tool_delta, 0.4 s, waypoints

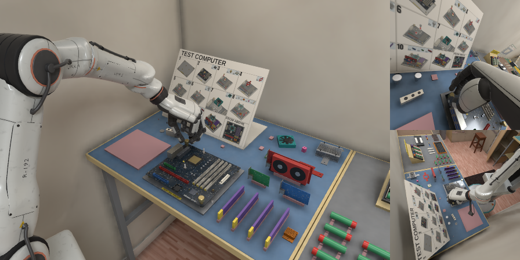R -53 609 859, 0 100 -1, 100 0 9, 14, tips 20 48 176, 33 84 178, 9 84 177, -14 61 80, -31 59 72. Base. Camera 667, -2 56 83, 100 4 0

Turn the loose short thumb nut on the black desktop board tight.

R499499500500502431502t500499500i500500500m500501500r500500505l501497508 B501500500
